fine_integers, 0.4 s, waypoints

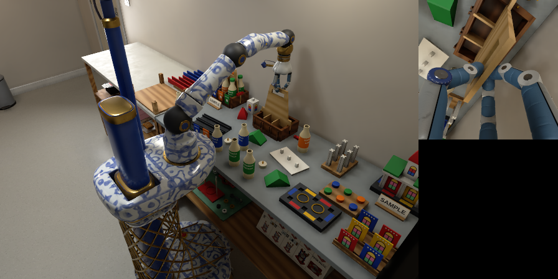R 656 -2 238, -5 -2 -100, 100 3 -5, 3, tips 0 -15 146, 5 4 143, -6 4 147. Base. Camera -421 -855 947, 47 64 -60, 79 -62 -4
65559,-238,23812,-21750,-22354,732,324,0,-1478,14585,537,383,14318,-641,387,14671,0,0,0

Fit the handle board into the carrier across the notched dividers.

65506,-247,21807,-21749,-22354,733,0,0,-728,14235,337,-18,14168,-291,-113,14371,1,-6,-1
